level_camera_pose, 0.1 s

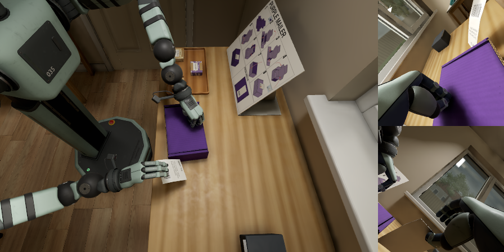R -84 552 152, 84 51 17, 51 -86 5, 34, tips 12 16 104, 18 63 105, 3 63 105, -11 64 102. L 15 611 338, 10 99 -11, -66 14 74, 0, tips 11 -36 101, 19 -41 105, 2 -39 103, -11 -42 102. Base. Camera 1476, 0 88 48, 100 0 0
R479638288584551517551414505034t500500500i500500500m500500500r500500500 L504653335510599489434514574000t500500500i500500500m500500500r500500500 B500500500

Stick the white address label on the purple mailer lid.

L504655335509599490434514574000t499501500m498496503
